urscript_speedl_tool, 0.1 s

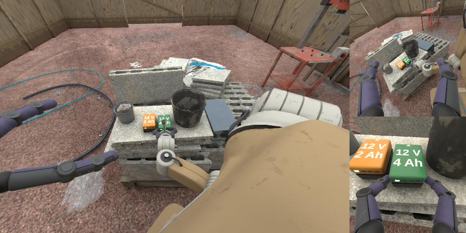R -55 604 487, -9 56 82, 99 1 10, 74, tips 0 -46 146, 0 45 147. L -161 170 136, 42 38 82, 81 26 -53, 126, tips 0 75 146, 0 -74 147. Camera 1260, 0 71 70, 100 0 0

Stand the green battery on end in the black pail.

speedl(in_tool([0.003, 0.001, 0.002, 0.00, 0.00, 0.00]), a=5) # right
rq_move(114) # right
set_thumb([0.000, -0.018, 0.000]) # right
set_index([0.000, -0.020, 0.000]) # right
speedl(in_tool([0.000, 0.000, 0.000, 0.00, 0.00, 0.00]), a=5) # left
rq_move(0) # left
set_thumb([0.000, 0.000, 0.000]) # left
set_index([0.000, 0.000, 0.000]) # left
